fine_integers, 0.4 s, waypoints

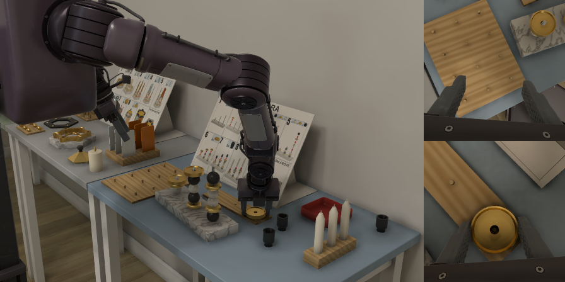R 582 -139 23, 28 35 -89, 78 -62 0, 57. L 393 247 197, 38 -23 -90, -51 -86 0, 70. Base. Camera -353 -1063 709, 60 72 -34, 77 -64 0
58162,-13853,2324,-25914,-12505,-6136,5706,39287,24678,19730,28397,-7743,6647,7011,0,0,0

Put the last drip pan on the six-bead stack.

58170,-13846,4086,-25888,-12490,-6216,4910,39302,24677,19729,28406,-7750,6651,7011,9,-4,-4
